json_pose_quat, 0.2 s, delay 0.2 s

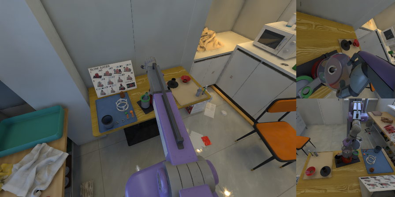R 732 -193 984, -29 9 -95, 51 -83 -24, 28, tips 16 16 107, 16 80 107, 6 37 87, -9 31 78, -18 32 70. Base. Head -20 49. Camera 30 144 1672, 62 -23 -75, -35 -94 0
{"arm": {"position": [0.732, -0.193, 0.984], "rotation": [0.087, -0.947, -0.280, 0.128], "gripper": 0.028, "thumb": [0.016, 0.016, 0.107], "index": [0.016, 0.080, 0.107], "middle": [0.006, 0.037, 0.087], "ring": [-0.009, 0.031, 0.078], "little": [-0.018, 0.032, 0.070]}, "base": [0.000, 0.000, 0.000], "head": [-0.353, 0.852]}

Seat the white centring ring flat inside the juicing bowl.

{"arm": {"position": [0.732, -0.193, 0.967], "rotation": [0.089, -0.948, -0.274, 0.132], "index": [0.015, 0.080, 0.107], "middle": [0.006, 0.036, 0.087], "little": [-0.017, 0.033, 0.070]}}
